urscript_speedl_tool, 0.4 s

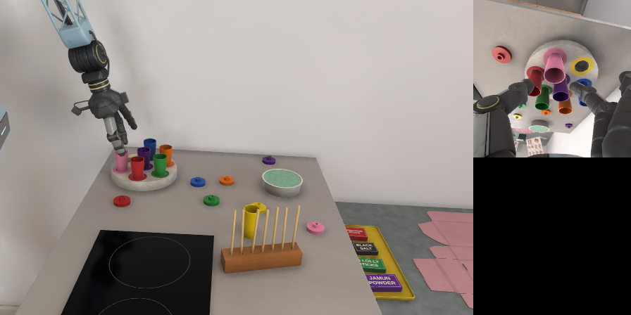R -319 558 1228, 30 95 1, -13 3 99, 63, tips 0 -44 176, 30 115 165, 0 42 178, -30 116 164. Camera 687, 3 43 90, 100 -7 0

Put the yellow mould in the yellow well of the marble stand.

speedl(in_tool([-0.127, -0.108, -0.002, -0.04, 0.11, -0.07]), a=5)
rq_move(146)
set_thumb([0.000, 0.000, 0.000])
set_index([0.000, 0.009, -0.006])
set_middle([0.000, 0.000, 0.000])
set_ring([0.000, 0.011, -0.008])
